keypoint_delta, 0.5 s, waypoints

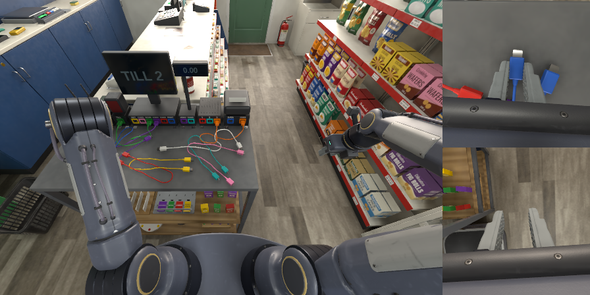R 382 495 367, 0 94 34, 100 0 1, 31. L -496 610 374, -3 94 -33, -100 0 9, 17. Base. Head 0 52. Camera 1505, 0 79 62, 100 0 0

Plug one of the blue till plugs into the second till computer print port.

R500500500 L531434514497499508462499501 B500500500 E500499
